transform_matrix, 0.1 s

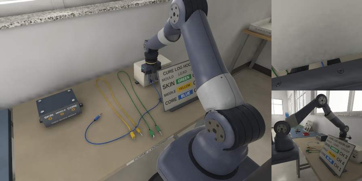R 575 -118 55, -9 1 -100, 0 -100 -1, 29. Base. Camera -18 364 645, 64 -40 -66, -53 -85 -1
matrix: 0.996 -0.002 -0.094 0.575 -0.001 -1.000 0.005 -0.118 -0.094 -0.005 -0.996 0.055; gripper: 0.029
base: 0.000 0.000 0.000

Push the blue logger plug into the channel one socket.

matrix: 0.995 -0.002 -0.096 0.575 -0.001 -1.000 0.005 -0.118 -0.096 -0.005 -0.995 0.055; gripper: 0.000
